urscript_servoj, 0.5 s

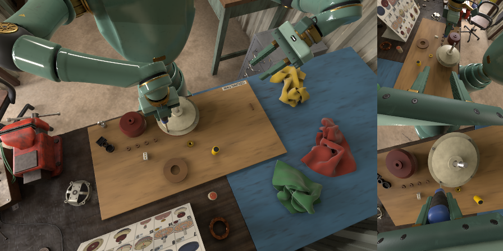R joints 119 20 -112 98 132 -87 96, 480 -66 215, 0 0 -100, -2 100 0, 29. L joints 85 57 -51 92 156 -110 -15, 501 237 360, -1 -71 -70, -100 1 0, 45. Torso joints 290. Base. Camera 770 -78 801, -36 13 -93, 34 94 0
servoj([2.0685, 0.3456, -1.9548, 1.7069, 2.3017, -1.5198, 1.6840]) # right
rq_move(188) # right
servoj([1.4805, 0.9973, -0.8911, 1.6081, 2.7194, -1.9119, -0.2673]) # left
rq_move(150) # left
set_torso([0.290])
set_base([0.000, 0.000, 0.0000])

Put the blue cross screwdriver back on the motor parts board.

servoj([2.1142, 0.3392, -1.9501, 1.7174, 2.3205, -1.5282, 1.7325]) # right
rq_move(211) # right
servoj([1.4251, 0.9762, -0.8856, 1.6593, 2.6409, -1.8324, -0.2824]) # left
set_base([0.000, 0.000, 0.0001])
